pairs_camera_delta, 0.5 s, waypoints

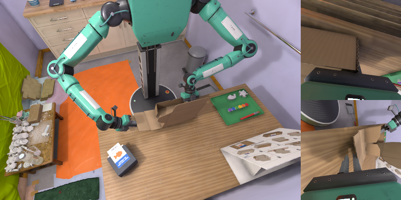R -85 149 897, 73 17 67, 61 -59 -52, 13. L 265 58 990, 9 91 41, 94 -21 27, 9. Base. Camera 896, -3 -54 -84

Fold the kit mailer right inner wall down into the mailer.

R: position x=+47 y=-27 z=-14 rotation rx=+0.4 ry=+0.2 rz=-0.2 grip=+1 | L: position x=-2 y=+6 z=+3 rotation rx=+1.3 ry=+6.8 rz=-4.5 grip=-9 | base forward=+0 left=+0 turn_left=+0.0
